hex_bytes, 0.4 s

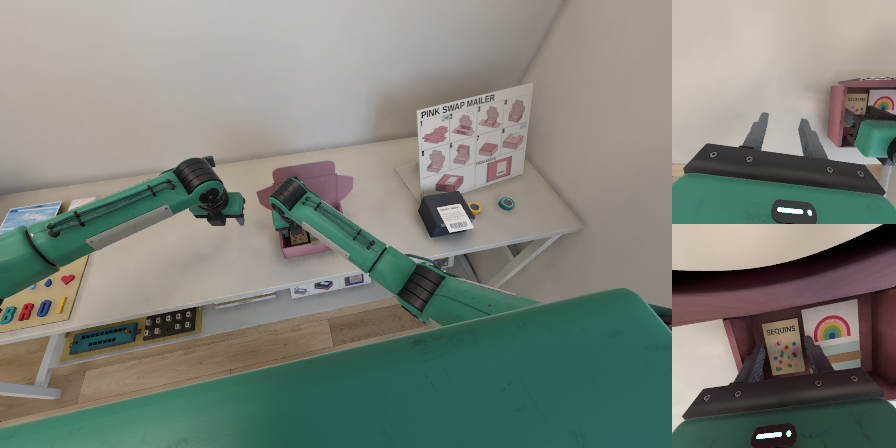R -114 720 477, -2 98 20, 98 -2 20, 58. L -278 616 439, -4 97 24, 100 4 4, 45. Base. Head -12 55. Camera 1547, 0 82 57, 100 0 0

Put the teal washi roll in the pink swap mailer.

82580173A800800800795800800800800800800966800800800800800
